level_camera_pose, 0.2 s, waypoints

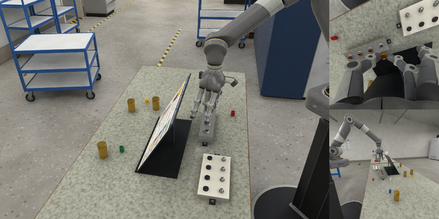R 191 656 1053, 0 100 0, -58 0 -82, 15, tips 0 -21 175, 30 95 176, 0 17 178, -30 108 171. Base. Camera 854, -1 54 84, 100 2 0
R548664513500600500442500418015t500500500i500500500m500500500r500500500 B500500500

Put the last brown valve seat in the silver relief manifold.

R547676517500600500432500426000t500508497i500500499m500488495
